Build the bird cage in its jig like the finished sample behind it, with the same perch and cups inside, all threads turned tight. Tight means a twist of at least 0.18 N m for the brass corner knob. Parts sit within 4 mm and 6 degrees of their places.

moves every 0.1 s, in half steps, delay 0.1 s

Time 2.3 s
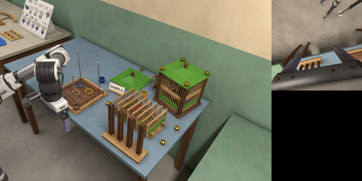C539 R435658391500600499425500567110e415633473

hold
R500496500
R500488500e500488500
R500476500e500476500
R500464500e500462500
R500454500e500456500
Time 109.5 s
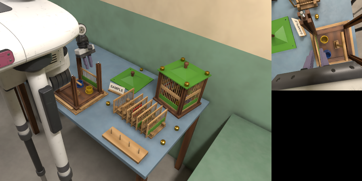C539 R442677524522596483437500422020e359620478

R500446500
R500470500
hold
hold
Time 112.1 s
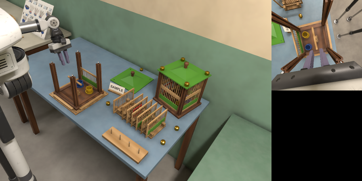C539 R415669510522596483439500421024e328617469

R606514450500466500500
R608514451500460500500
R608514451500456500500
R608514451500456500500
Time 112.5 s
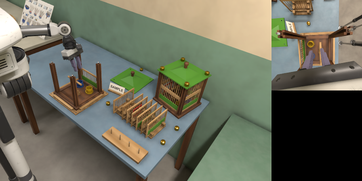C539 R436672500524596489459500409024e338614478

R608514451501456498500
R608514451501456498500
R606514450499456497500
R605514452498456499500
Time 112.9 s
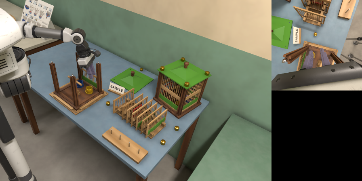C539 R458675490527596496488500401024e354609488

R605514452500456500500
R607514452500456500500
R606514450500454500500
R605514452500454500500
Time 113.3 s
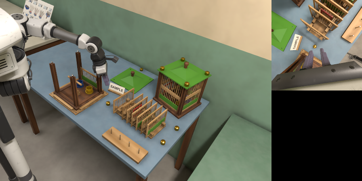C539 R479678480526596503517499402024e379606496

R604514451501456498500
R604514451501456498500
R604514449500456500500
R606514450500456500500
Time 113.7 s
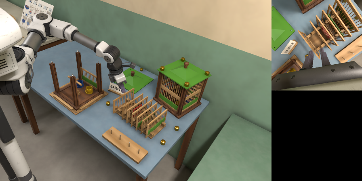C539 R500681470523597511547499411024e407606496

R604514451500458500500
R601514452500460500500
R593520456500470500500
R581526460501480498500
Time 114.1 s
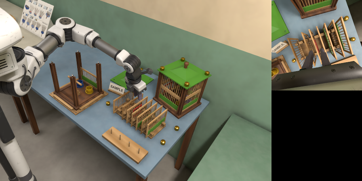C539 R520684460518597517570500428024e433609489

R555530473501490498500
R531530486
R512520496
R505508498
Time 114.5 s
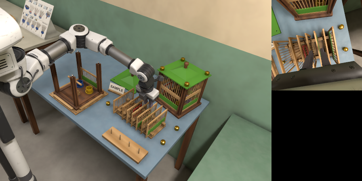C539 R530690455517597518574500433024e441613485

R500500500
hold
hold
hold
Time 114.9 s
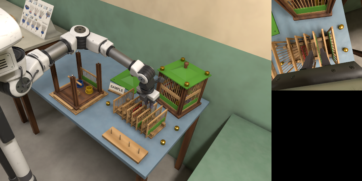C539 R530690455518597518574499433024e441613485

R500516500
R501530498
R501542498
R500542500
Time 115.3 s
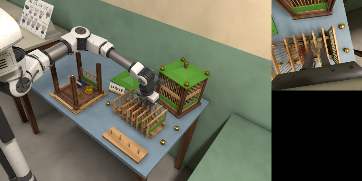C539 R530695455517597518574499433024e442616485

R499534502
R500526500
hold
hold
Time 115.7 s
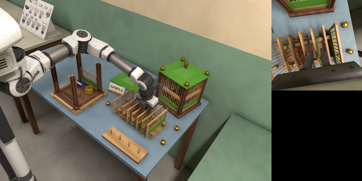C539 R530701455517597518574499433024e443619484

hold
R500500500500498500476
hold
hold
hold
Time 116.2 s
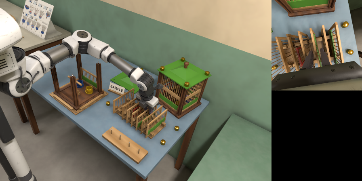C539 R530701455517597519574499433020e443619484

hold
hold
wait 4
R500472500
R500440500
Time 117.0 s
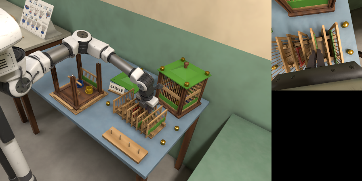C539 R530700455517597518574499433005e443618484

R500406500
R497392501
R497382501
R492382504
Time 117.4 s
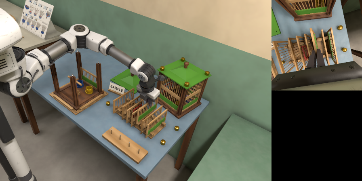C539 R530682455518597519574499433005e440607485

R475388514
R455398528
R432416539
R416434548
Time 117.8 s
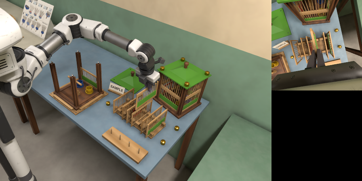C539 R524660459518597519574499433005e430596487

R407452555
R402462557499498502500e390488527
R399468559
R400472557
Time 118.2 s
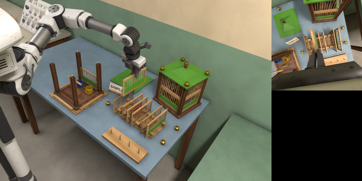C539 R506650469518597518575499434005e408593492

R399472559500498500500
R400470557
R399470559
R399470559499498502500
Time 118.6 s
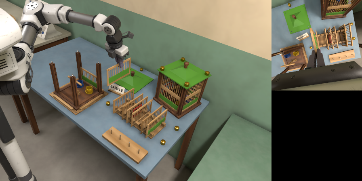C539 R486644481518597519575499434005e385592492

R399470559
R400470557
R400470557500498500500e399518473
R400470557e405522469
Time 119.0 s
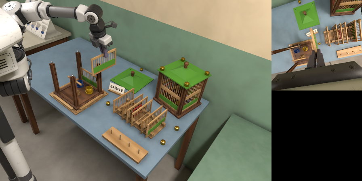C539 R466638493518597519576499435005e363594488

R397472558
R399472559
R399470559
R400468557500498500500
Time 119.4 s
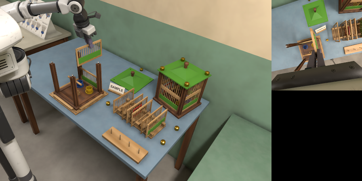C539 R445632504518597519576498435005e346598480

R399470559
R399474559
R399488559501498503500
R403506556
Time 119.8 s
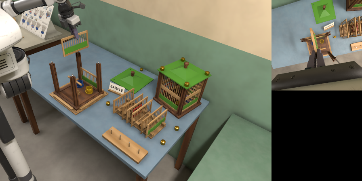C539 R425626516518596519577498436005e334601472

R421536545
R443558532
R472562517
R489548507
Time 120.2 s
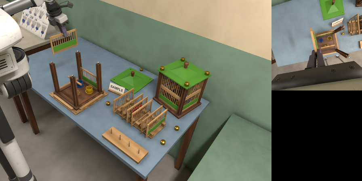C539 R411634524517597519577499436005e328609467

R499526502
hold
hold
hold
